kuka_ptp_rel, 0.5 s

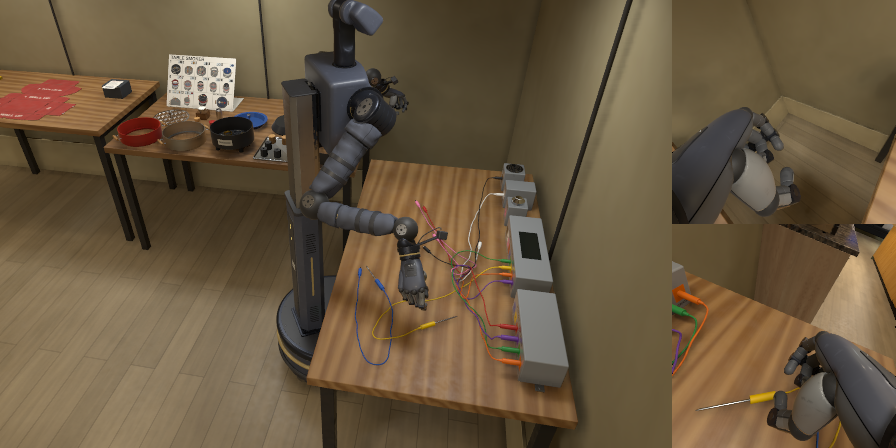R joints -46 9 64 116 12 -70 84, 62 -665 943, 29 -18 -94, -51 -86 0, 12, tips 18 27 107, 17 66 108, 6 43 74, -10 40 66, -22 40 59. L joints -11 35 17 128 35 -78 42, 441 350 1024, 14 -31 -94, -91 -42 0, 12, tips 17 -27 107, 17 -66 108, 6 -44 74, -10 -40 66, -21 -39 60. Torso joints 830. Base. Camera -518 -1590 2032, 25 76 -60, 95 -32 -1

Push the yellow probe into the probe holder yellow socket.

R: PTP_REL {A1 -3.49, A2 -0.05, A3 -0.36, A4 -3.51, A5 6.12, A6 9.04, A7 -6.42}
R: GRIP(12.1)
R: SET_little({little_x 0.8, little_y -1.0, little_z 0.9})
